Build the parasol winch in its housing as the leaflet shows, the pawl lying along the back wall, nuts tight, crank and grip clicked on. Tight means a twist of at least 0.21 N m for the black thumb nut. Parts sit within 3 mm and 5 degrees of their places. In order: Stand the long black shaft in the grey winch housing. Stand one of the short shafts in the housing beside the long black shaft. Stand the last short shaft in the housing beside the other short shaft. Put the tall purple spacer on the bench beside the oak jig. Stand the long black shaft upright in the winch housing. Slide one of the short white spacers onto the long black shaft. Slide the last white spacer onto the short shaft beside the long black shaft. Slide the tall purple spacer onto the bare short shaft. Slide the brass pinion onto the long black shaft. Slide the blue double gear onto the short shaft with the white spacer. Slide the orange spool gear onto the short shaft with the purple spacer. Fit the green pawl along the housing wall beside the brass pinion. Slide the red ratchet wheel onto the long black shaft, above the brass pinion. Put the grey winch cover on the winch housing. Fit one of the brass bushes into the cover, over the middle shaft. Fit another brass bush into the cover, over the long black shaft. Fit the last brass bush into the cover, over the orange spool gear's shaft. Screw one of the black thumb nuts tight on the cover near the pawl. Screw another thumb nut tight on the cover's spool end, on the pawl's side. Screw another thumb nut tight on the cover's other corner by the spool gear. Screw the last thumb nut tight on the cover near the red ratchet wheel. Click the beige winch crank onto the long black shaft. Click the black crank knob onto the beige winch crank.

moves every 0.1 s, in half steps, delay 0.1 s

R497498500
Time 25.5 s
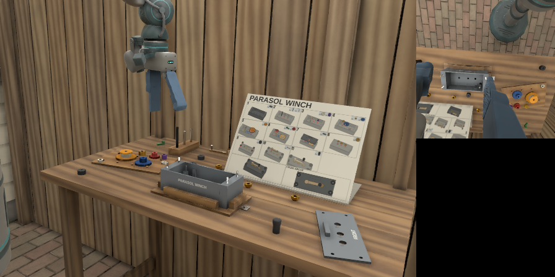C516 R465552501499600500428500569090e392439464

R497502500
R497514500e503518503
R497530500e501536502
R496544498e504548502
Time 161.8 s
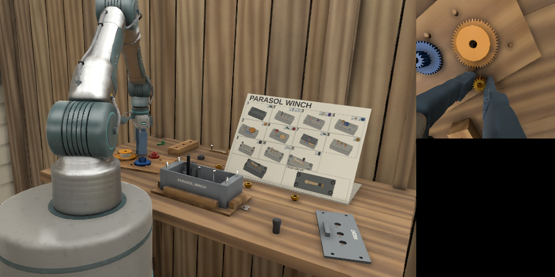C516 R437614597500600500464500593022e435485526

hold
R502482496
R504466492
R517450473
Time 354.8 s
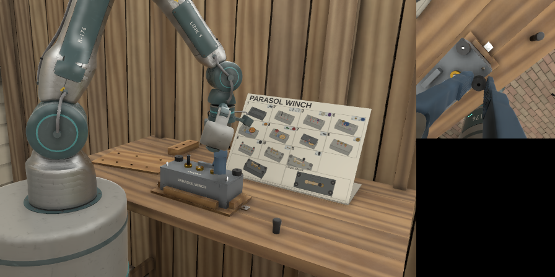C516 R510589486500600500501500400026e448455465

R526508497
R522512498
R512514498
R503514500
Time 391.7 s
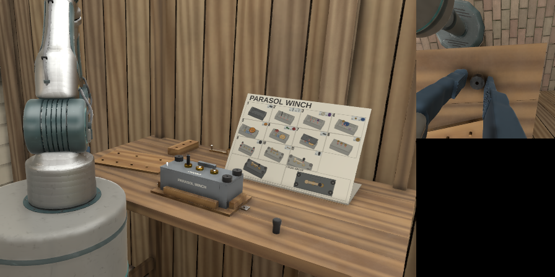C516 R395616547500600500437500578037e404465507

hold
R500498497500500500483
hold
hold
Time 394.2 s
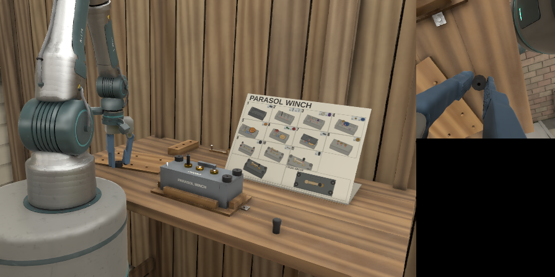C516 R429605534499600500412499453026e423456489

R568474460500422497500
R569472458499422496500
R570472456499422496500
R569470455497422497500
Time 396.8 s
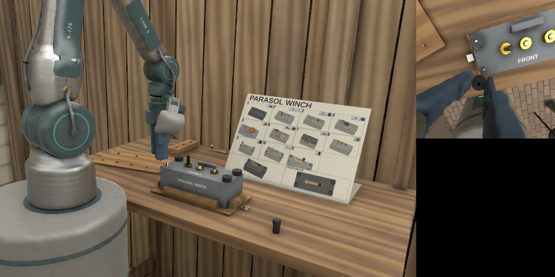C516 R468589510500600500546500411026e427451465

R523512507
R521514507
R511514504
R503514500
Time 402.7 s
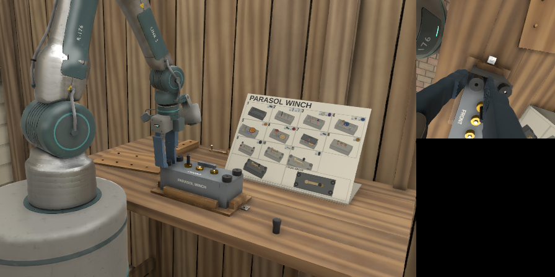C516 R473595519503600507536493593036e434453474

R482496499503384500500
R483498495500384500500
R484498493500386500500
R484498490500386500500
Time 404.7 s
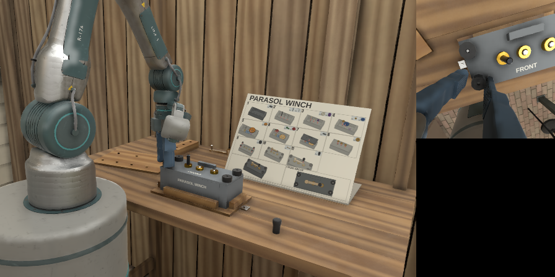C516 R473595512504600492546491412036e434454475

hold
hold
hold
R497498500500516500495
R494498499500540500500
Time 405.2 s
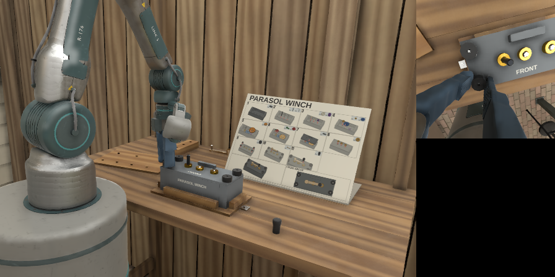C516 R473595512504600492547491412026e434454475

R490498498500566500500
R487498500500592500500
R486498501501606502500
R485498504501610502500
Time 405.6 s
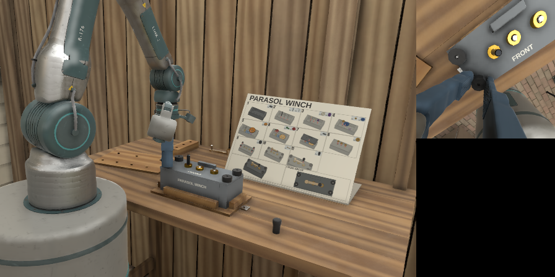C516 R472595511500600491502491400026e435454475

R487498506500612500500
R488498507500612500500
R490498510501610502500
R492498512501610502500
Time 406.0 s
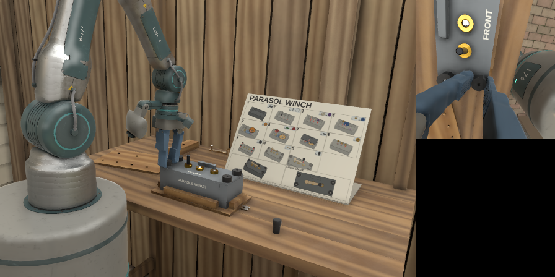C516 R469595513494600493428491432026e436454475

R494498512503610500500
R497498513503610500500
R500498513501610502500
R502498512501610502500
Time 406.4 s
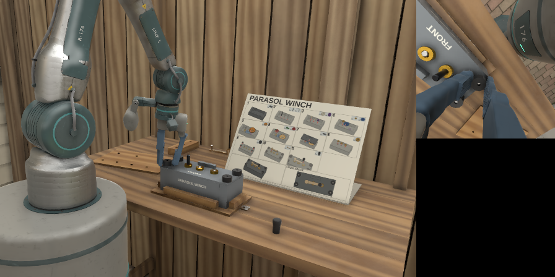C516 R468595515492600501401492507026e436454474

R503498510501610502500
R506498508501610502500
R508498507503610500500
R509498505503610500500
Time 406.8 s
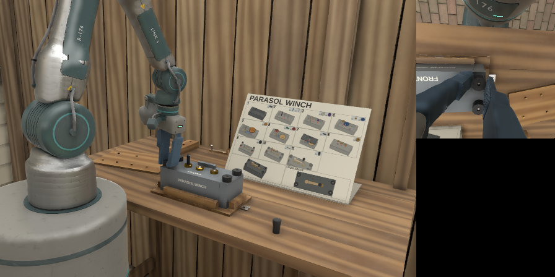C516 R470595518495600506438492578026e435453474

R510498502503610500500
R510498500503610500500
R510498497501610502500
R509498495500610500500
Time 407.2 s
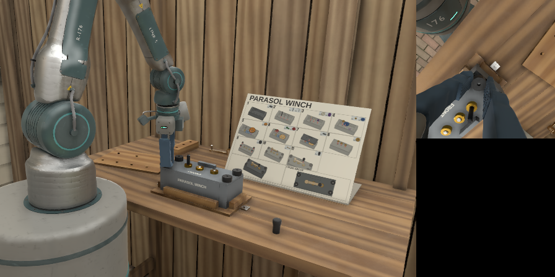C516 R472595518501600508516492598026e434453473

R507498492500610500500
R505498491502610499500
R504498489500612500500
R501498489500612500500
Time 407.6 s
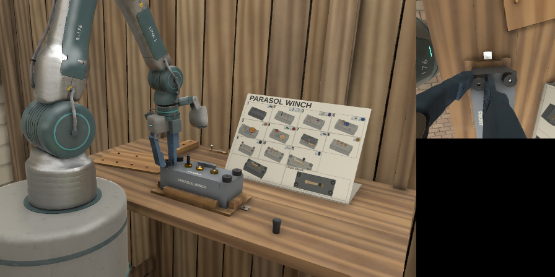C516 R475595517507600505583492555026e434453473

R498498488500598500500
R497498493500578500500
R496498495500552500500
R496498498500524500500
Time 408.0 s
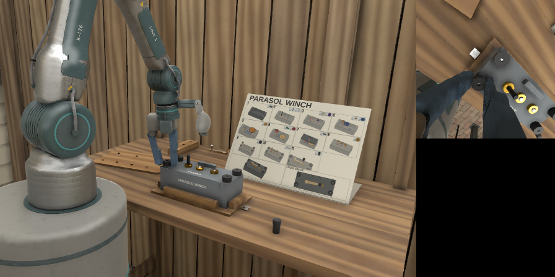C516 R475595514509600499599491486026e434453474

hold
hold
R498498501500498500510
R498498501500498500509
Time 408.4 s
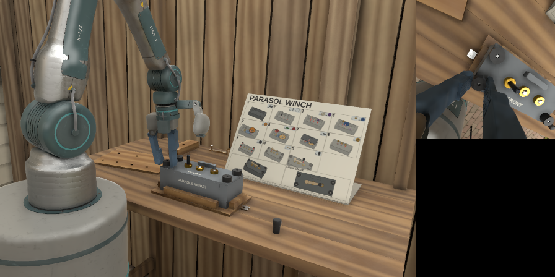C516 R475595514508600498596491475026e434453474

hold
hold
R496496501500494500500
R500496503500472500500
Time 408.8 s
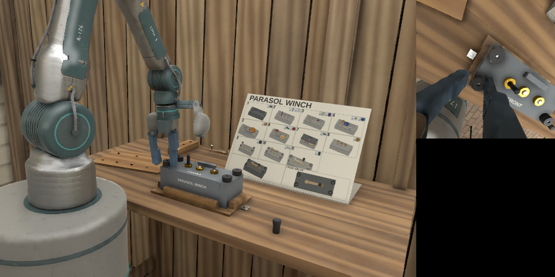C516 R475595514508600498597491475035e434453474

R503496507500446500500
R502496512500416500500
R498498514500394500500
R493496513502386499500
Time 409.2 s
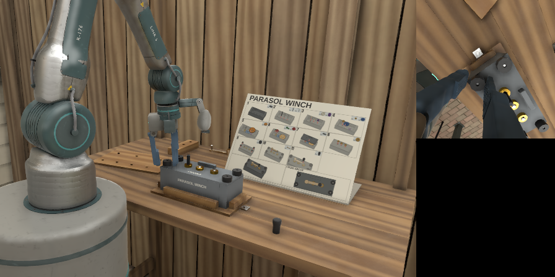C516 R476595516508600502597492523035e434453474

R490496513502386499500
R488496510502386499500
R483498508500384500500
R483498504500384500500
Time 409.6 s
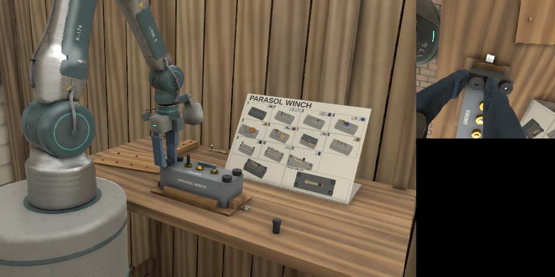C516 R474595519504600508546491588035e434453473

R480498501500384500500
R482498497500384500500
R482498494500384500500
R484498490500386500500
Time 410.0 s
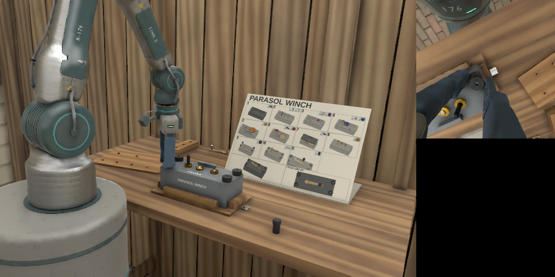C516 R470595519497600508462492592035e434453473

R486498486500386500500
R489498483500384500500
R493498482500384500500
R496498483500386500500
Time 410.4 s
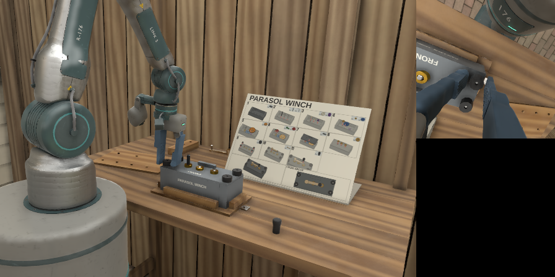C516 R467595516492600503405492530035e435453473

R499498483500386500500
R503498482499386498500
R506498482499384498500
R509498485499384498500
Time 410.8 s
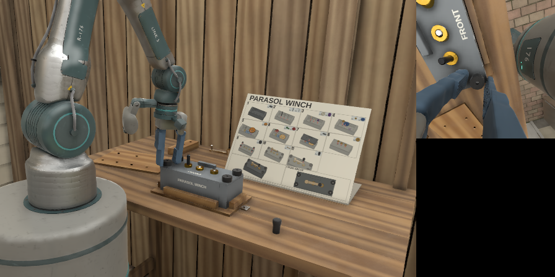C516 R468595513493600496415492447035e435453474

R513498487499386498500
R515498490499386498500
R516498495499386498500
R516498500499386498500
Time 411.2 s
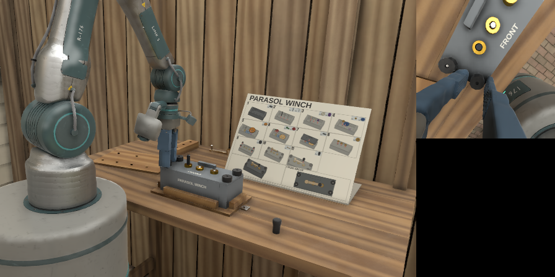C516 R471595511498600492486492401035e435453474

R515498503499388498500
R509498505499406498500
R505498506502432499487
R501498504502464499500
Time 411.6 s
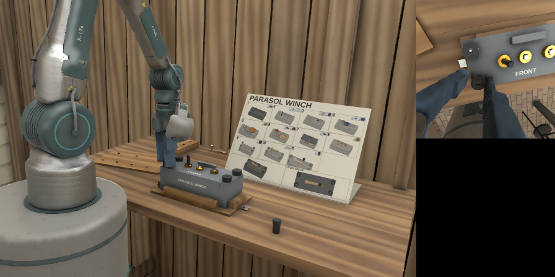C516 R474595512505600492557491418035e434453474

R501498502502488499500
hold
R499498498500506500500
R496498498500528500494
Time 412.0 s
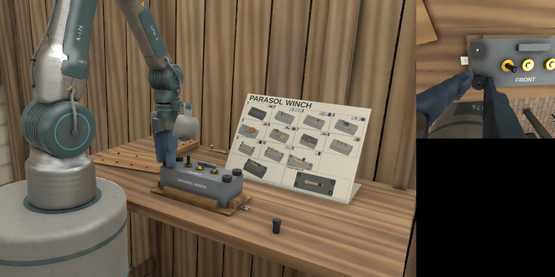C516 R474595512505600494565492425026e434453474

R493498498500554500500
R489498496500584500500
R486498498500606500500
R484498500501614502500
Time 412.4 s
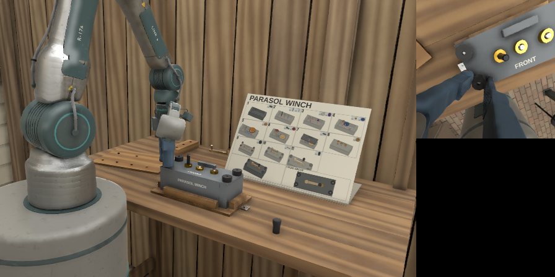C516 R472595512502600491523491403026e434454475

R484498503501616502500
R485498504501616502500
R488498507501616502500
R489498509501616502500
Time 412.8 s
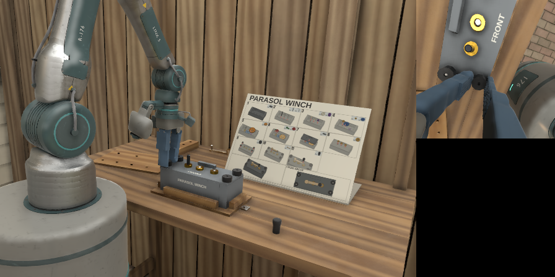C516 R469595512495600493441491420026e435454475

R490498510501616502500
R494498512501614502500
R497498513501614502500
R500498513501616502500
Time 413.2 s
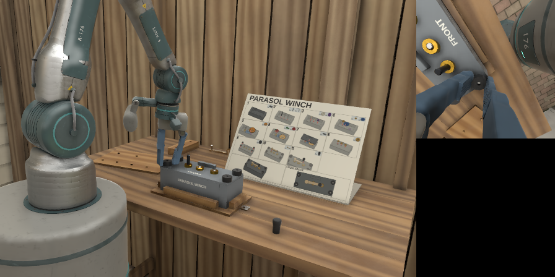C516 R468595515491600499401491493026e435454474

R502498512501616502500
R503498510501614502500
R506498508501614502500
R508498507503616500500
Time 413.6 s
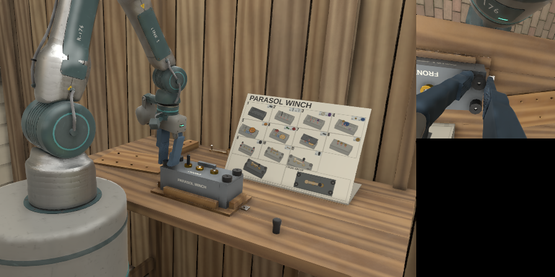C516 R469595518494600506431492572026e435453474

R509498505503616500500
R510498502503614500500
R510498500500614500500
R510498497500614500500
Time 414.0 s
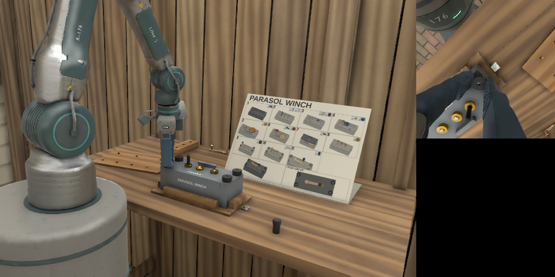C516 R472595519501600508510492599026e434453473

R508498494500612500500
R507498492502610499500
R505498491500610500500
R503498487500612500500
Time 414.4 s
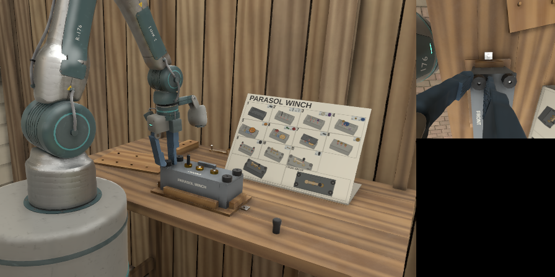C516 R475595517507600505580491559026e433453473

R500498487500612500500
R498498488500596500500
R497498493500576500500
R496498495500544500500
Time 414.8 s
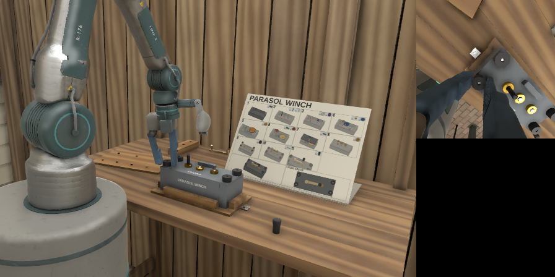C516 R475595514509600499599491487026e433453473

R497498500500516500500
hold
hold
R498498501500500500510
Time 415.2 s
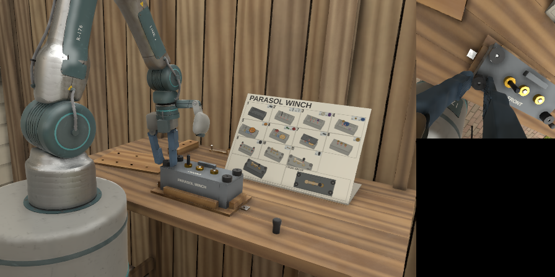C516 R475595514508600497596491474026e434453474

hold
hold
hold
R498498501500488500500
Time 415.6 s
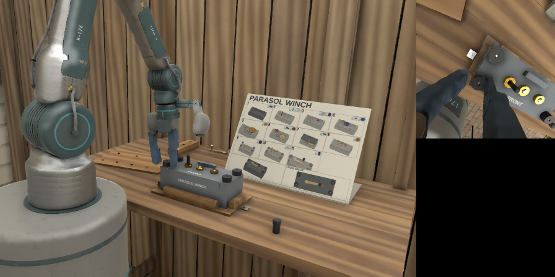C516 R475595514508600497596491473036e434453474

R501498504500464500500
R503498507500434500500
R502496512502408499500
R496496514502392499500
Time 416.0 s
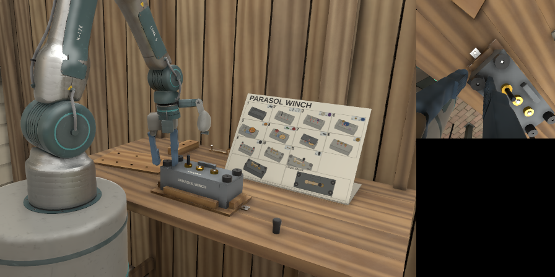C516 R476595516508600500599492508036e434453474

R493498513500388500500
R489498512500388500500
R488498510500390500500
R485498507502390499500
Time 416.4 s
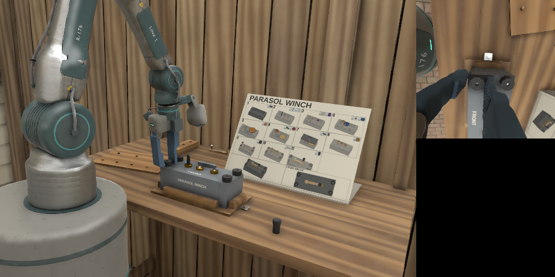C516 R474595519505600507561492579036e434453473

R483498504500386500500
R480498501500384500500
R480498498500384500500
R484498493500384500500
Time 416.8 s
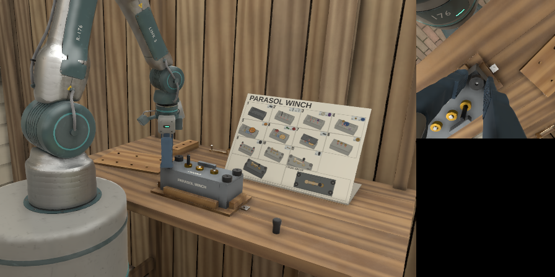C516 R471595519499600508481492598036e434453473

R486498488500384500500
R487498487500384500500
R489498483500384500500
R492498483498386501500
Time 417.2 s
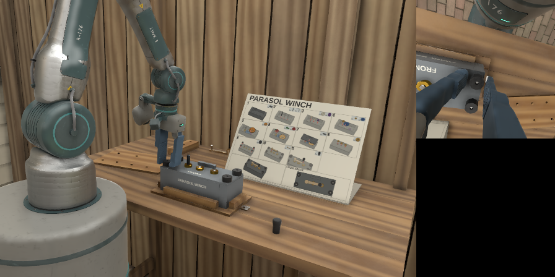C516 R468595517493600505413492548036e434453473

R496498483498386501500
R501500482500384500500
R503500482499384498500
R506498482499384498500
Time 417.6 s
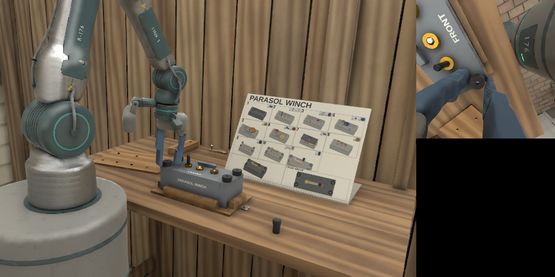C516 R468595514492600498407491464036e435454474

R509498485499384498500
R513498487499386498500
R514498492499386498500
R516498495500386500500
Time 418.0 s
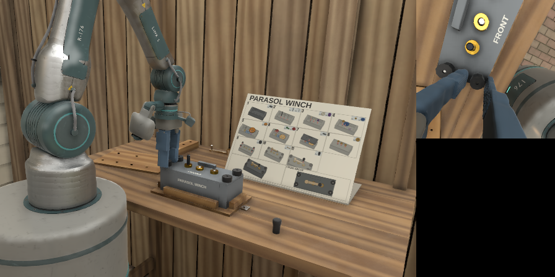C516 R470595511497600492467492406036e435454474

R517498499499384498500
R515498503499390498500
R508498507499410498500
R505498506502434499486
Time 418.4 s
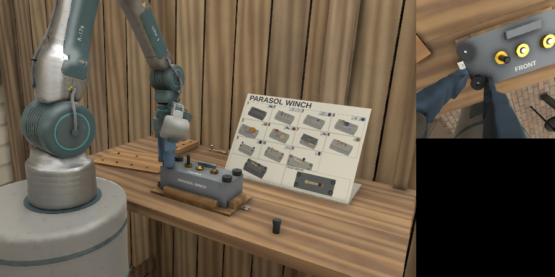C516 R473595512504600492548491413036e435454475

R501498504502464499500
hold
hold
R499498498500508500500
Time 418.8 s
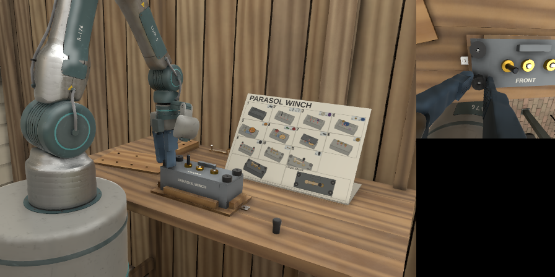C516 R474595512506600493567491426026e434453474

R496498498500530500500
R493498498500558500495
R489498496500586500500
R486498498501606502500
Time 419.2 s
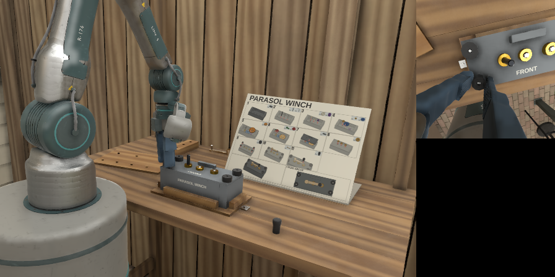C516 R473595512504600492542491409026e434454475

R484498500501616502500
R484498503501616502500
R485498504500616500500
R488498507500616500500
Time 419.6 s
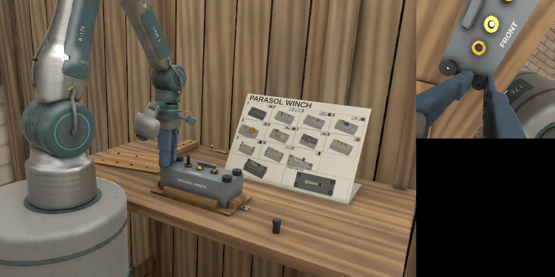C516 R470595512496600492459491409026e435454475

R489498509501616502500
R492498512503616500500
R494498512503614500500
R497498513501614502500
